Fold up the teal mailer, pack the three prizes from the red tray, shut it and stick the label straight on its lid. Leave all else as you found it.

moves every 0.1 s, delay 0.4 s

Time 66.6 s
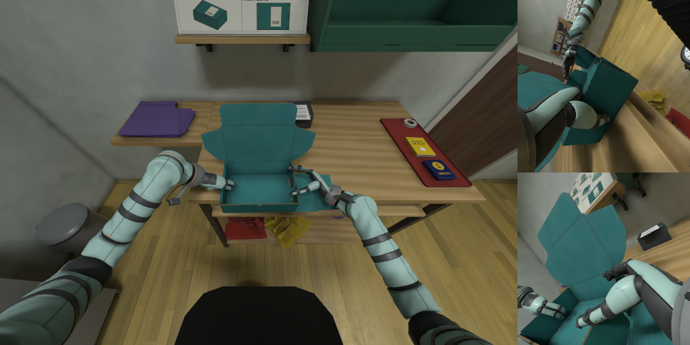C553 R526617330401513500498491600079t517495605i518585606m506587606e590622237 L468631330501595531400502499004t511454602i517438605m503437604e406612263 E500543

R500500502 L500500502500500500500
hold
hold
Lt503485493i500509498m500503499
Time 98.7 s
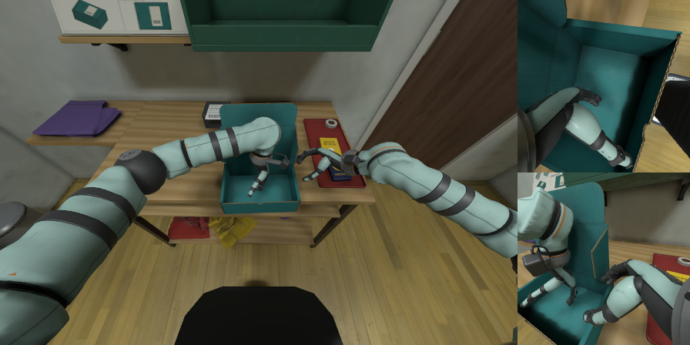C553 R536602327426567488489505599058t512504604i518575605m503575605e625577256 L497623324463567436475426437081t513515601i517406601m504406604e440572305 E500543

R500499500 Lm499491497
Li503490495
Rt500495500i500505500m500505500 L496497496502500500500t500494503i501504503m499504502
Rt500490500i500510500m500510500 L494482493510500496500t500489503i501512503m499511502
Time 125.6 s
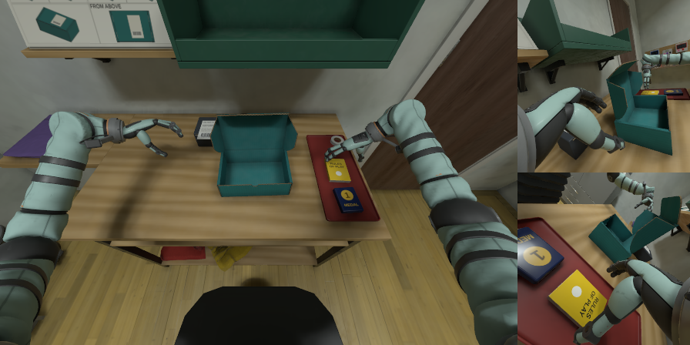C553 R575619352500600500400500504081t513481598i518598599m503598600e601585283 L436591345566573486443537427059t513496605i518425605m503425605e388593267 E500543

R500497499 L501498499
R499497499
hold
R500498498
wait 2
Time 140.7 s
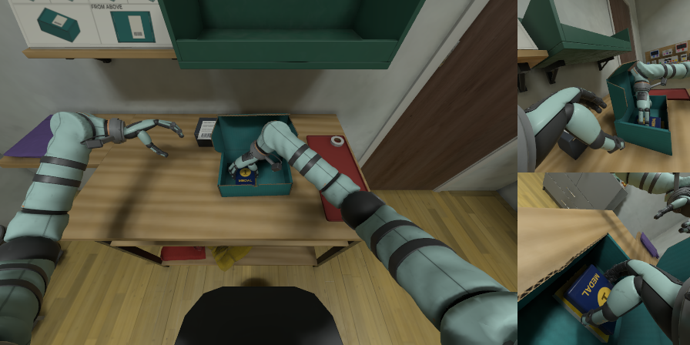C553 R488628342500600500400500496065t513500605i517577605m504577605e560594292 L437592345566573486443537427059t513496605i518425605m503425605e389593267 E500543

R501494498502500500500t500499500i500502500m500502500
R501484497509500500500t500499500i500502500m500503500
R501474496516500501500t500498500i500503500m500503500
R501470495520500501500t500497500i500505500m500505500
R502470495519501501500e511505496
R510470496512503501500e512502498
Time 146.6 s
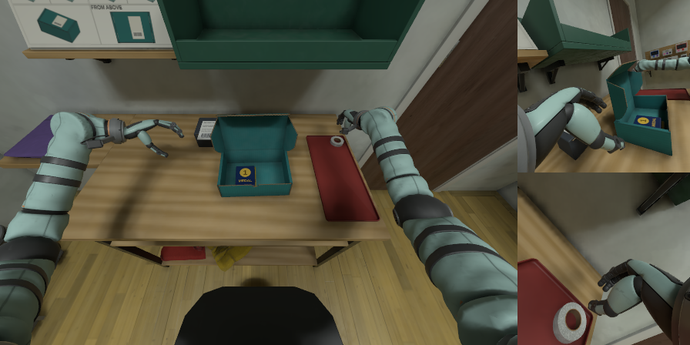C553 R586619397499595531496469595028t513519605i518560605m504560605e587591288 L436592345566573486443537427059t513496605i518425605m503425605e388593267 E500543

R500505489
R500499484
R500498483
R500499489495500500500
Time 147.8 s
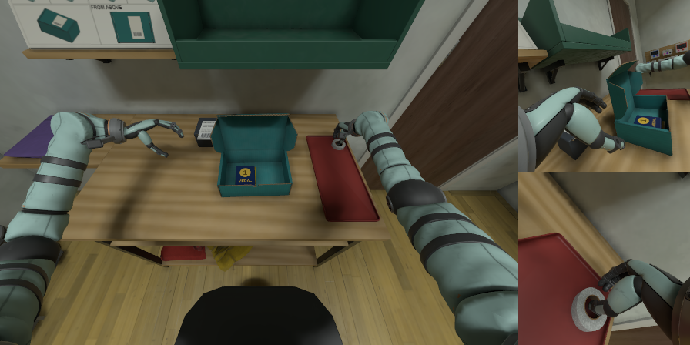C553 R586632393500600502496498600028t513519605i518560605m504559605e580580296 L437592345566573486443537427059t513496605i518425605m503425605e389593266 E500543

hold
hold
hold
Rt500503500i500497500m500498500
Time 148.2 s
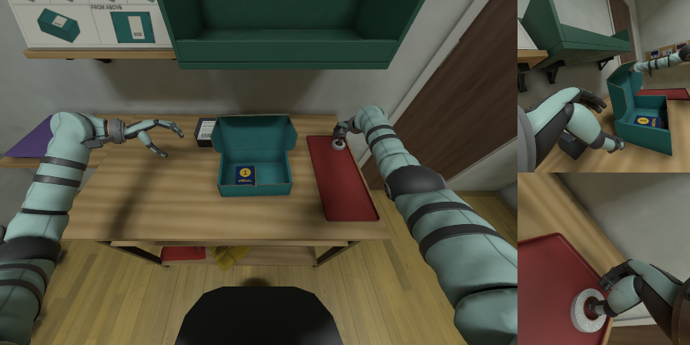C553 R586631394500600500496500600028t513519605i518560605m504559605e579577298 L436592345566573486443537427059t513496605i518425605m503425605e388593267 E500543

Rt500505500i500495500m500495500
Rt500505500i500495500m500495500
Rt500505500i500495500m500495500
Rt500504500i500495500m500495500
Rt500505500i500494500m500495500
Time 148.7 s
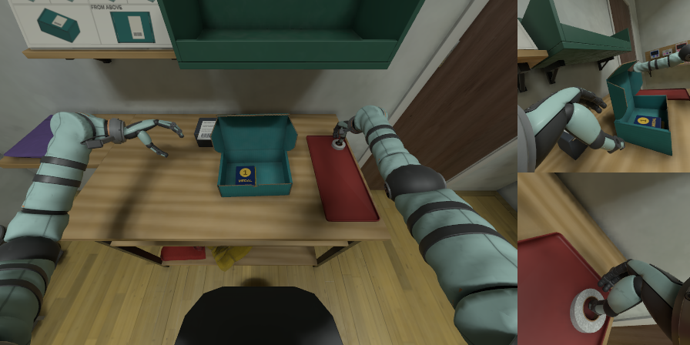C553 R586631394500600500496500600023t513522605i518557605m504557605e579577298 L436592345566573486443537427059t513496605i518425605m503425605e388593267 E500543

Rt500505500i500494500m500495500
Rt499505500i500494500m500495500
Rt499505500i500494500m500495500
Rt500503499i500497499m500499499
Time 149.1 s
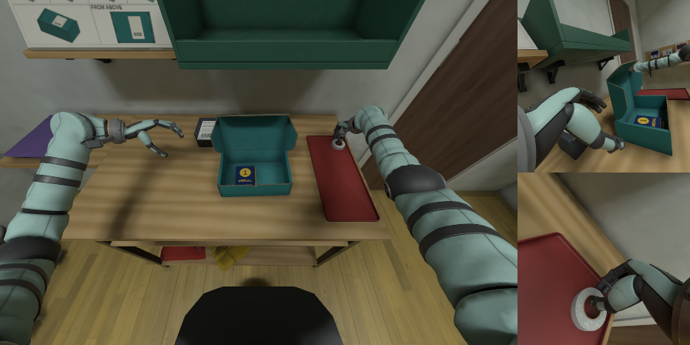C553 R586632394500600500496500600012t513527605i518551606m504551605e579577298 L436592345566573486443537427059t513496605i518425605m503425605e388593267 E500543

Rt501509497i500495497m500498498
Rt502514494i499493496m500497497
Rt502515494i499492496m500496498
Ri499490497m500495498
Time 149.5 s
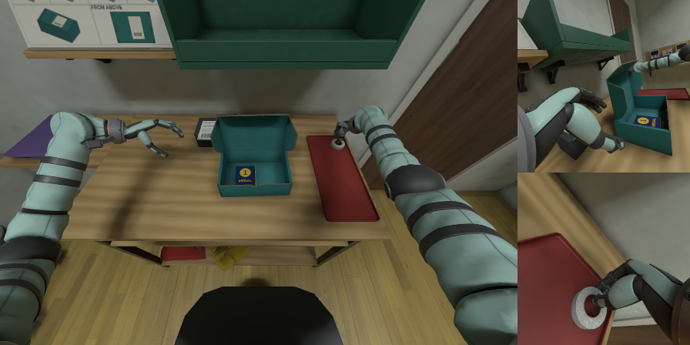C553 R586631394500600500496500600006t513529605i518547606m504548606e579577298 L436592345566573486443537427059t513496605i518425605m503425605e389593267 E500543

hold
Rt501513496i500490496
hold
hold
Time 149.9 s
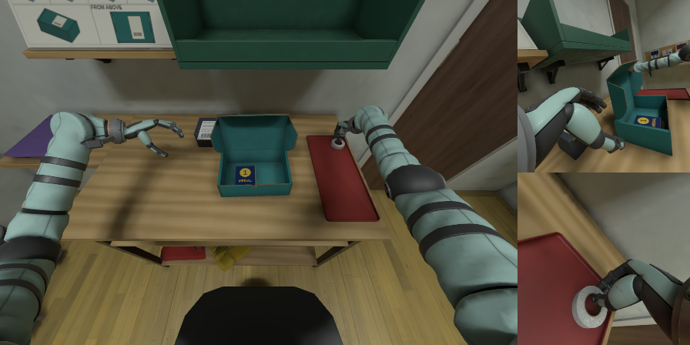C553 R586632394500600500496500600004t513531604i517548605m503548605e579577298 L436592345566573486443537427059t513496605i518425605m503425605e388593267 E500543

hold
hold
hold
R497482494
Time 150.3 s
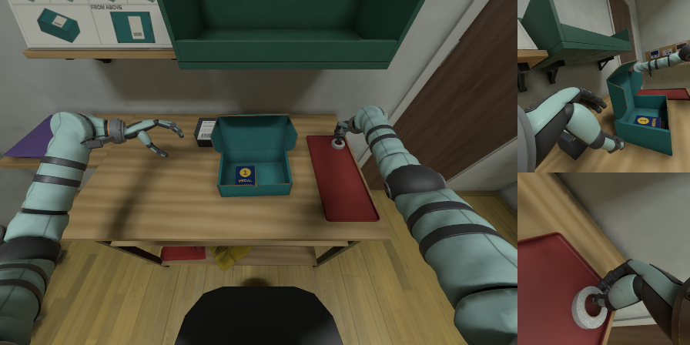C553 R586632394500600500496500600004t513530605i518547605m503548605e579577298 L436592345566573486443537427059t513496605i518425605m503425605e388593267 E500543

R493468488
R486471475
R478479464
R474484458
R472487456
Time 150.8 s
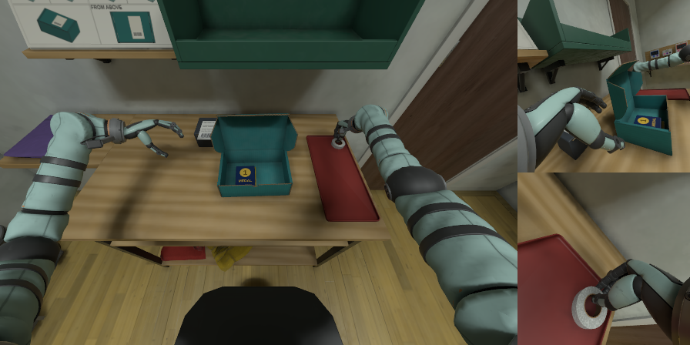C553 R585627392500600500496500600004t513530605i518546605m503548605e583582295 L436592345566573486443537427059t513496605i518425605m503425605e389593266 E500543

R471488455
R471488455
R471488455
R471489455
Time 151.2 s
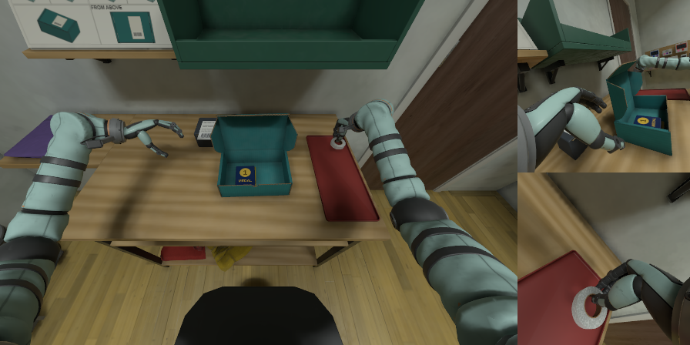C553 R575618378500600501496499600004t513530605i518546605m503548605e587598283 L436592345566573486443537427059t513496605i518425605m503425605e388593267 E500543

R471489456
R471488456
R470488456
R469489459
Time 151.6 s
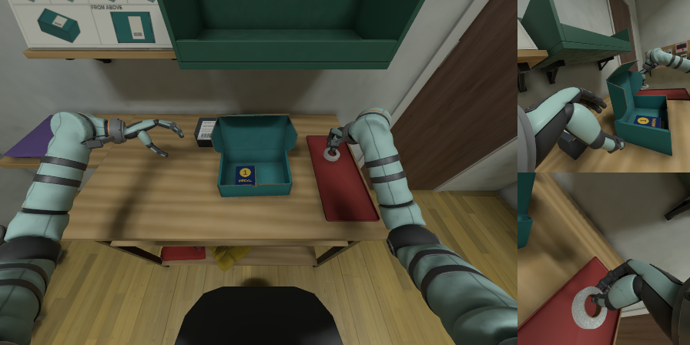C553 R563614358500600502496498600004t513530605i518546605m503548605e586608273 L436592345566573486443537427059t513496605i518425605m503425605e389593267 E500543

R465491473
R461493488
R456496504
R452498515e481486526
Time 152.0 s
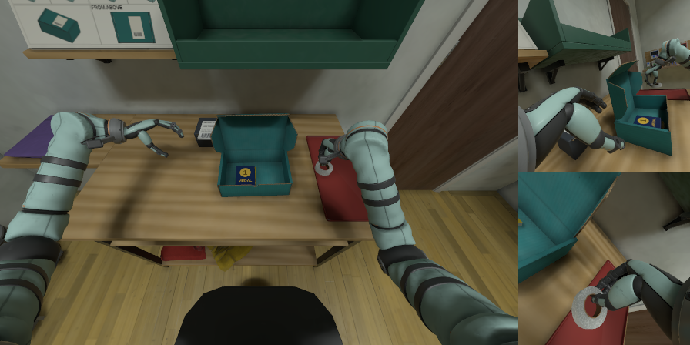C553 R549609340500600502496498600004t513530605i518546605m503548605e579614268 L436592345566573486443537427059t513496605i518425605m503425605e389593267 E500543

R451499519e487480529
R454501519e490477528
R463510515e495482520
R475522510e499493508
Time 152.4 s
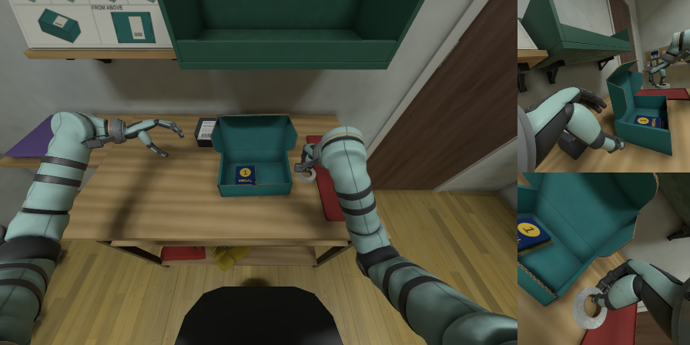C553 R531607337500600501496499600004t513530605i518546605m503548605e567612275 L437592345566573486443537427059t513496605i518425605m503425605e389593267 E500543

R487535505e502505495
R497543501
R501540499
R502531499t502514495
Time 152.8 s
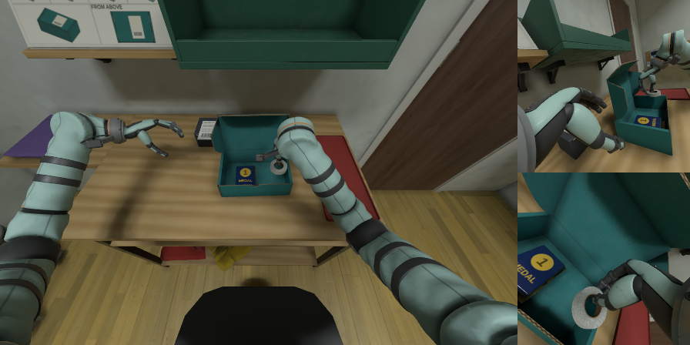C553 R513611345501600500496500600004t513530605i518546605m503548605e564606282 L437592345566573486443537427059t513496605i518425605m503425605e389593267 E500543

R501517499
hold
R501499499
hold
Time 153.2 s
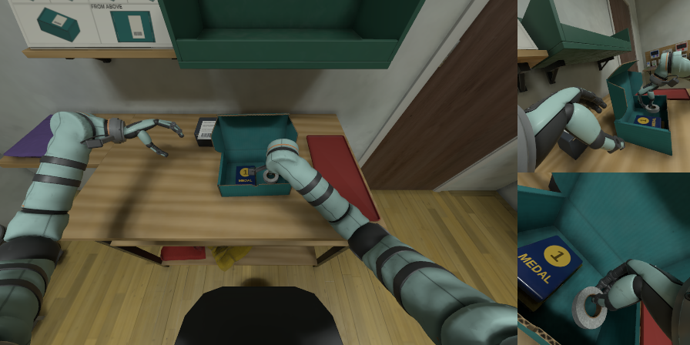C553 R511628346500600500496500600004t513530605i518546605m503548605e567610278 L437591345566573486443537427059t513496605i518425605m503425605e389593267 E500543

hold
hold
R502498499
L502498498
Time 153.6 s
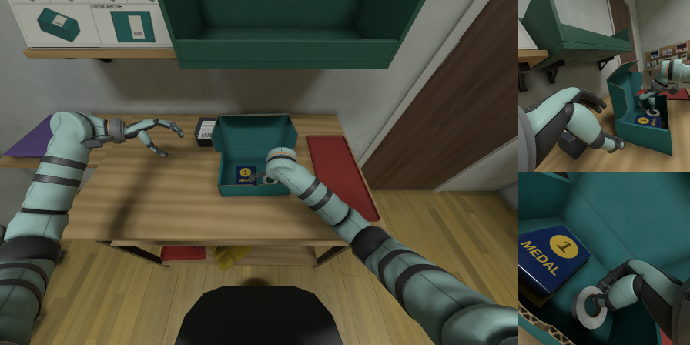C553 R511631346500600500496500600004t513530605i518546605m503548605e567610277 L437592345566573486443537427059t513496605i518425605m503425605e389593267 E500543

hold
L501498499
hold
hold
R501498499t501508497i499495498m500498499
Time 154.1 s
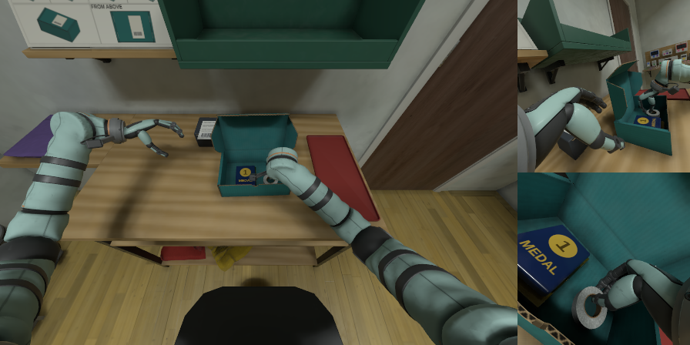C553 R511631346500600500496500600004t513530605i518546605m503548605e568610277 L437591345566573486443537427059t513496605i518425605m503425605e389593267 E500543

R501497499t500499500i500499500m500499500
R501497499i500501500m500501500
R501495499t500499500i500502500m500502500
R501484499t500499500i500502500m500503500
R500474499t500498500i500503500m500503500
R500470499t500492500i500508500m500508500
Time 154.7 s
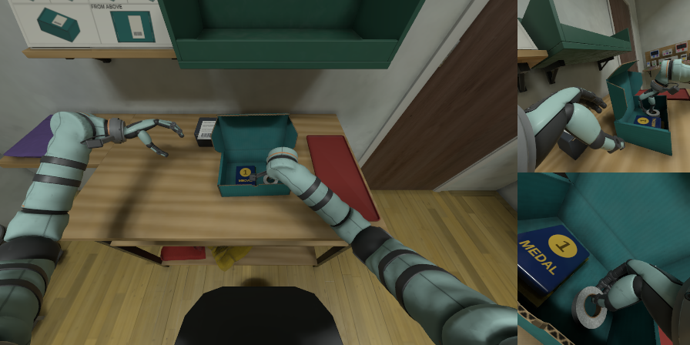C553 R511631346500600500496500600006t513529605i518547605m503548605e568610277 L437591345566573486443537427059t513496605i518425605m503425605e389593267 E500543

R501468498t500487500i500514500m500513500
R505464495500498502500t500484499i500517500m500516500e497493508
R509462491501495504500t500483499i500518500m500518500
R519473482503489509500t500482500i500518500m500518500
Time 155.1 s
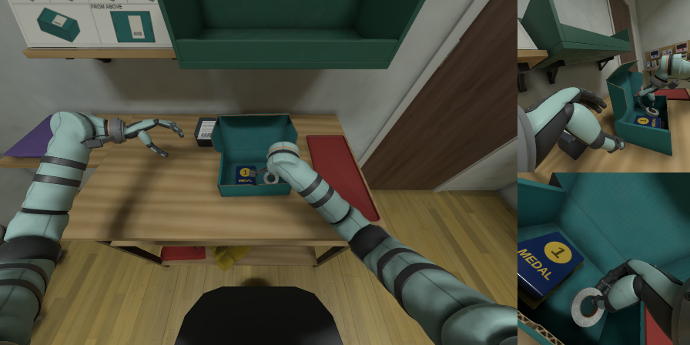C553 R511623346500600500496500600012t513527605i518550605m503551605e565609279 L437591345566573486443537427059t513496605i518425605m503425605e389593267 E500543

R528487473504483514500t500484500i500516500m500516500
R535493470505480517500
R539494474504479518500
R545491486503479519500e542505465
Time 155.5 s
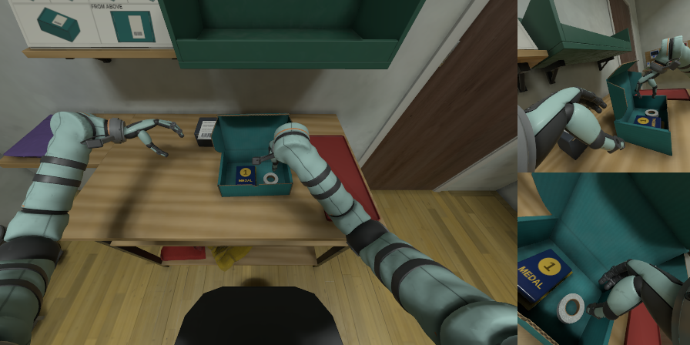C553 R514609343495600502490498599050t513508604i518571606m503571605e569608279 L437592345567573486443537427059t513496605i518425605m503425605e389593267 E500543

R548487499502480519500e533498476
R544485513501482519500e523491494
R536484524500483518500e512485513 L503499501
R521484537499483516500e498479533 L515501511500501500500
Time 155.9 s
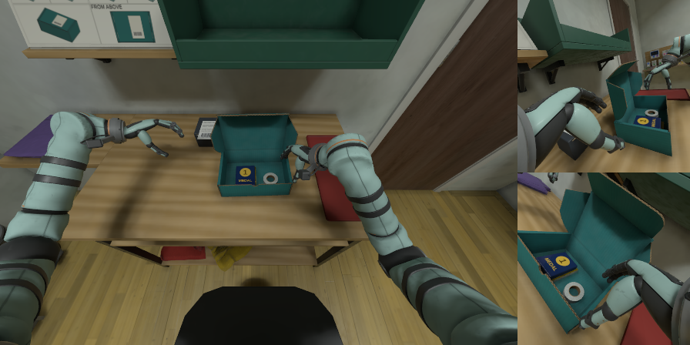C553 R528605332469595503463485592076t513495604i518584606m503584605e589613263 L437591345566573486443537427059t513496605i518425605m503425605e388593267 E500543

R507483546499484513500e486472548 L528502522500503500500
R496483549499486511500 L533499527
R487482546500489508500 L533493528501501500500
R475479538500494504500 L531486526
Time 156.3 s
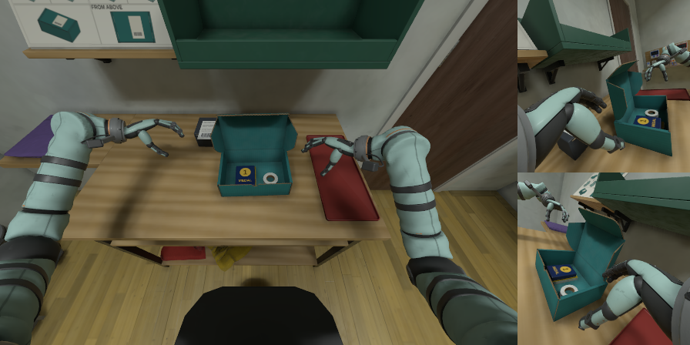C553 R544599340445583492445471579076t513495604i518584606m503584605e595607268 L438592346566573486443537427059t513496605i518425605m503425605e390593270 E500543

R468479529500498501500 L528482523
R477486515 L517487513
R491494504 L507494504500500500500
R498498499
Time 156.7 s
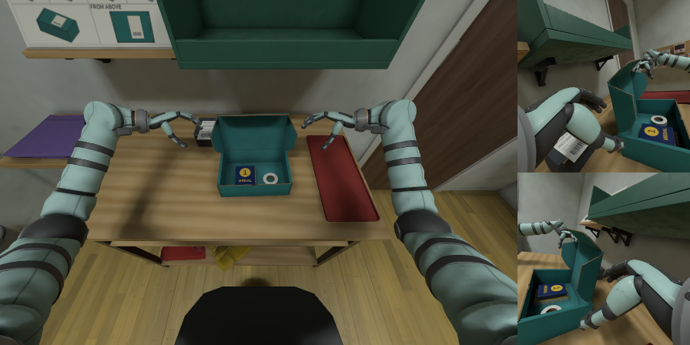C553 R541591359435573479436463567076t513495604i518584606m503584605e585591288 L452591357566573483440537429059t513496605i518425605m503425605e401590282 E500543

hold
hold
hold
R499499499 L499499499
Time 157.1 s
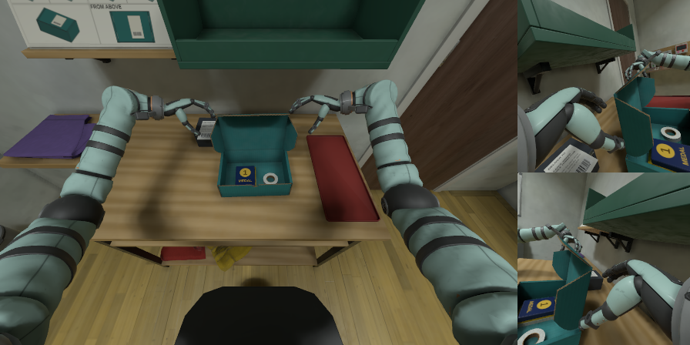C553 R534587366435573478435463566076t513495604i518584606m503584605e581587293 L458587363566573483440537429059t513496605i518425605m503425605e405587287 E500543

L498499499
R499499498
L500498498
hold
hold
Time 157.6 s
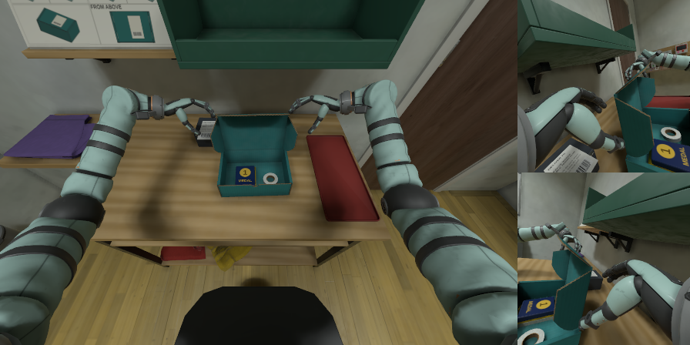C553 R534587366435573478435463566076t513495604i518584606m503584605e581587293 L458587363566573483440537429059t513496605i518425605m503425605e405587286 E500543

R489498497t500505500i499496500m500495500 L513498499
R477498496 L525498499
R473498496t500505500i500496500m500495500 L529498499
R474499494t500505500i500497500m500495500 L528498497
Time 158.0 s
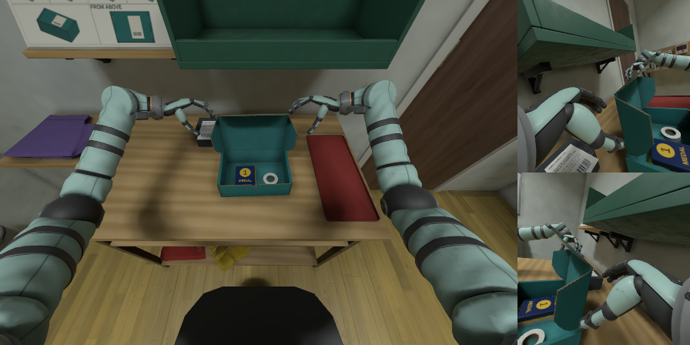C553 R533587366436573478435463567076t513495604i518584606m503584605e580588292 L458587363566573483440537429059t513496605i518425605m503425605e404587286 E500543

R480499487501501501500i500497500 L522500489
R487500479i500497500 L515502480501500499500
R493505474501500502500t500503500i500499500 L509504474502500498500
R497509471503499503500t501508500i500498500m500498500e500526480 L505508472503501497500
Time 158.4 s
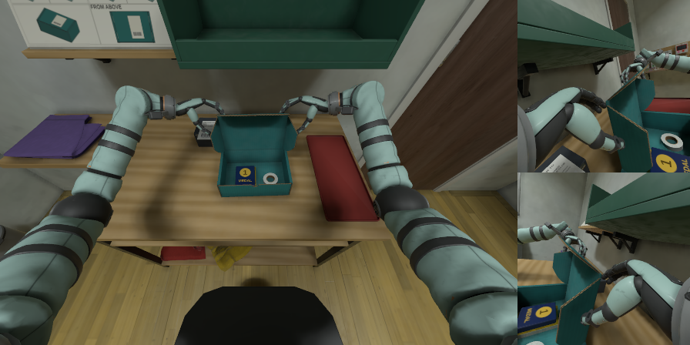C553 R522587364436573478435463567064t513501605i518579606m503578605e576590292 L469587363566573483440537429059t513496605i518425605m503425605e409589288 E500543

R500513471504500504500 L503513472505501496500t501500500
R501516473504500505500t501499500m501500500 L502516472505500495500
R501518476505499506500 L501518475505500495500
R500520478505499506500t501495500m500501500 L501521478505501495500t501500500i500502500
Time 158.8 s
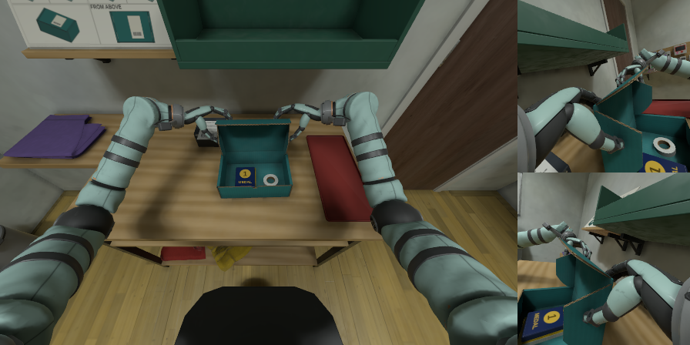C553 R519590354434572481437459566058t512505604i518576606m503575605e577600285 L474590353567572485441541430059t512496605i518425605m503425605e406596281 E500543

R500522480505500505500t500496500 L502522480506501495500e511524474
R500520482505500505500 L502520482505500496500i500503500e512522476
R501512489 L501512489503500498500i500503500
Rt501501500m500499500 L501504496
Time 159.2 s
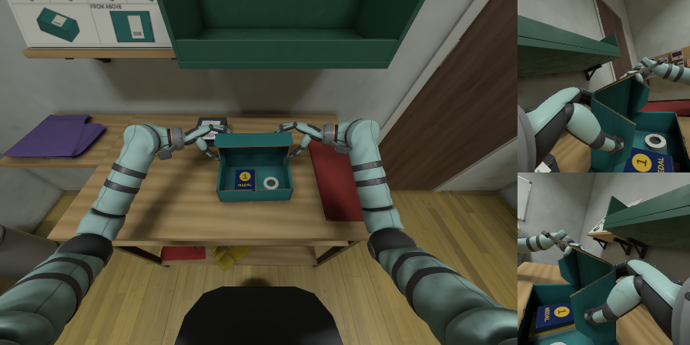C553 R519598344428568486440449562059t513504604i518576606m504575605e577612273 L474598343573568491444551434060t513496605i518423605m503425605e406607269 E500543

R500500499t501508500i500496500m500498500 Li500504500
Rt501509500 Lt501499500
Ri500496500m500498500
Rt500506500i500495500m500497500
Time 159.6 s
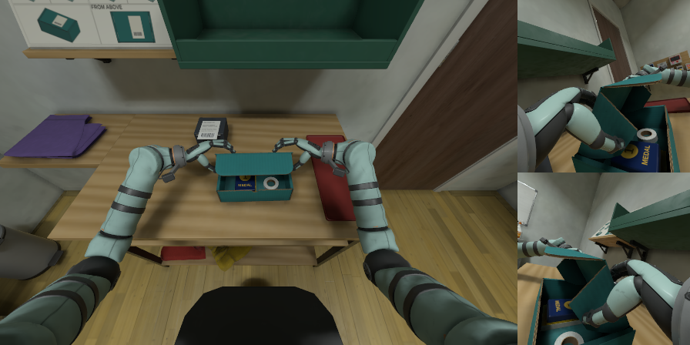C553 R519604340425565489443444560062t512501604i518576606m503575605e575617266 L475604338576565495447556437060t513497604i518424605m503425605e409613262 E500543

Rt500505500i500494500m500496500
Rt500504500 Li499504501
Rt500502500i500495500 Lt501498500
Rt500501500i500496500m500499500
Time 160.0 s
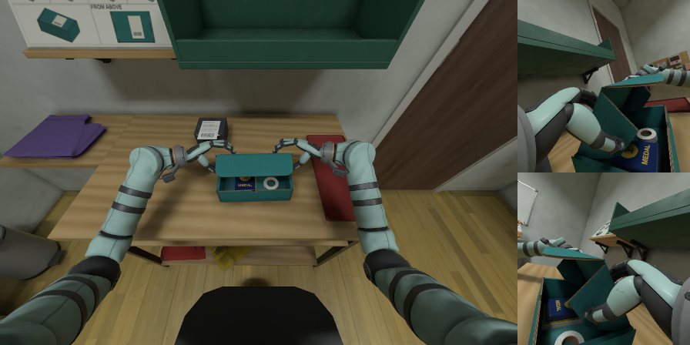C553 R519604340425565489443444560053t513508604i518575605m503573605e575617266 L475604338575565494447556437060t513497604i518425605m503425605e409613262 E500543

R503491498500500499500t499500500i500497500
R509474494497500497500t500499500i500498500 Lt500498500
R511461492495502494500t500501500i500498500m500498500e521485513
R506461492496505491500t501495500i500503500m500504500e519484515
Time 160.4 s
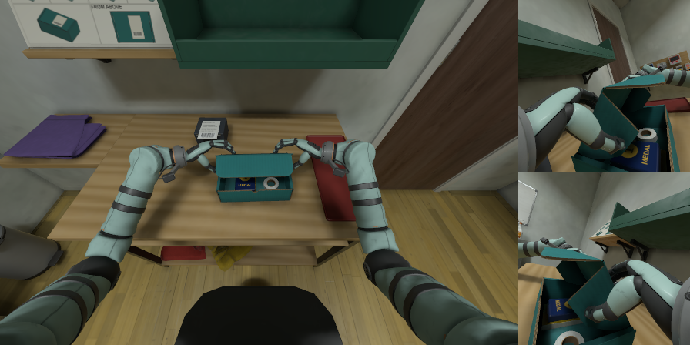C553 R519604340425565489443444560051t513509604i518573605m503571605e575617266 L475604338575565494447556437059t513497604i518426606m503425605e409613262 E500543

R498469492498508488500t501494500i500504500m500505500e516485513 Li500503500
R493479491500513485500t501495500
R490485490501516483500t500498500
R489487489502517482500
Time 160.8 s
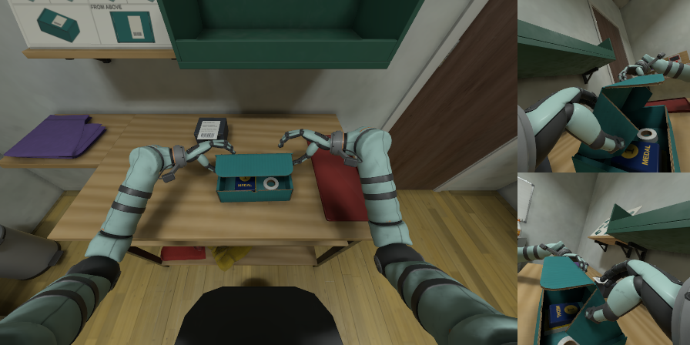C553 R522591337431571488440453565050t512508604i518571605m503570606e582611270 L475604338575565494447556437058t513496604i517425606m503425605e409613262 E500543

R490489489503518482500e503483518
R490489489503518482500t500501500e498479522 Li500503500
R489489490502518482500e495473528
R488490490502517483500 Lt499499501
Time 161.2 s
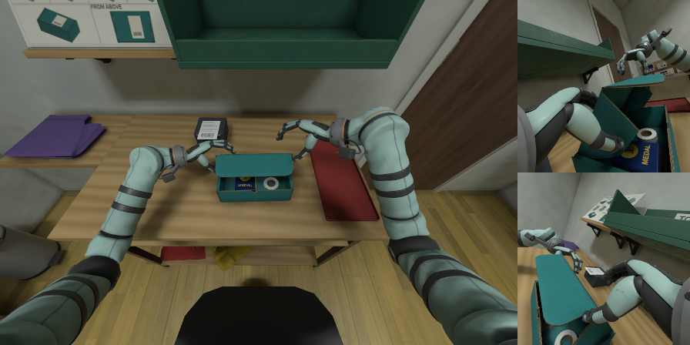C553 R519584334451587503446467578059t513503605i518575605m503575605e588605275 L475604338575565494447556437058t513496604i518425606m503425605e409613262 E500543

R485493492500515484500
R477498495496512486500
R469505498492508489500 Lt500501500i500502500
R461511501487503492500e460481520 Lt500496500i500504500m500502500
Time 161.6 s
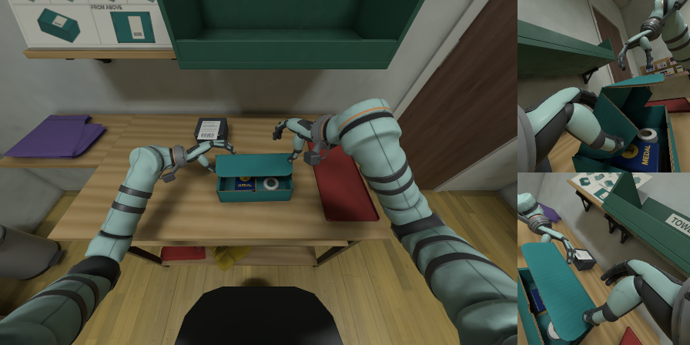C553 R515581330479596516461476589059t513504605i518575605m503575605e586593287 L475604338575565494447556437058t513496604i518425605m503425605e409613262 E500543

R463512501487500495500 Lt501494500i500505500
R480506499493500498500 Lm500502500
R495500498 Li500506500m500502500
Lm500502500
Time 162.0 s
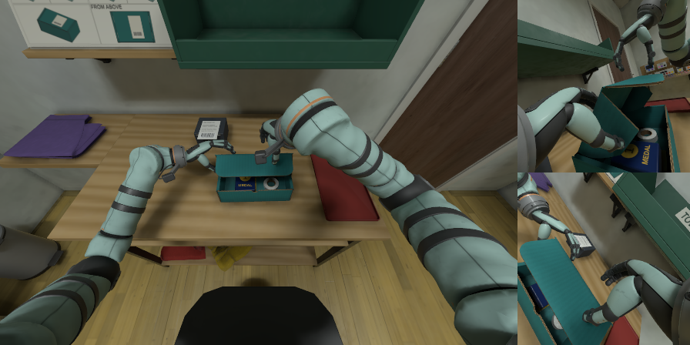C553 R502583330498600506470493595058t513504605i518575605m503575605e573581299 L475604338575566494447556437058t512496605i518425605m503425605e409613262 E500543

hold
Lt500499500
R500499499 Lt500501500i500503501
R492507498498500500500
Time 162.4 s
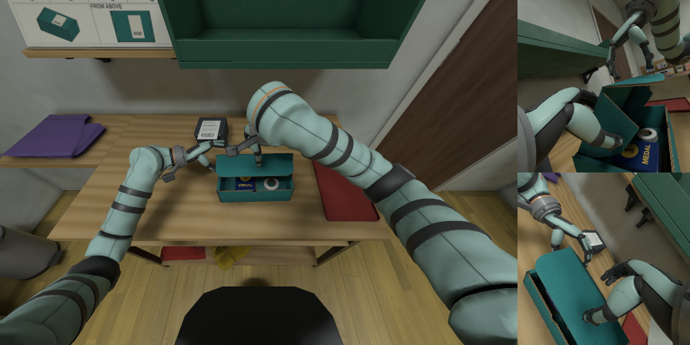C553 R497585329501600500470500595058t513504605i518575605m503575605e568579300 L475604338575565494447556437053t513492605i518426605m503428605e409613262 E500543

R484517497496500499500 L500499499t500502500i500503500
R487522494505500501500 L493498511m500499500
R496522489516500505500 L485497527500501501500i500502500
R501514490514500505500 L488498531498503506500t500502499i500498500m500497500
R502505495 L496501528496504512500
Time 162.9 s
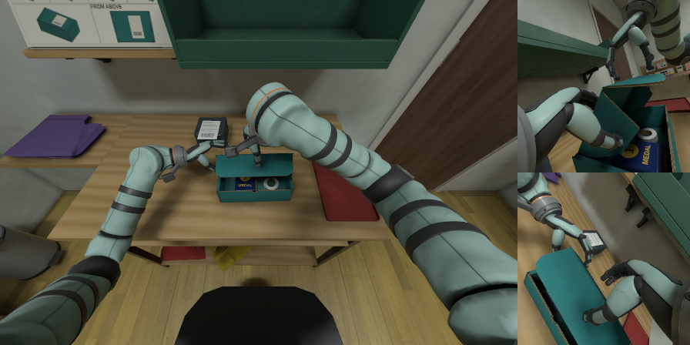C553 R494588329501600498470502595058t513504605i518575605m503575605e565581300 L475604338575565494447556437054t513493605i518426606m503428605e409613262 E500543

R501501499i500499500 L501502523495506517500
L504502518493508521500t500501500
L506502515493508523500
Rt501501500 L507502514493508523500
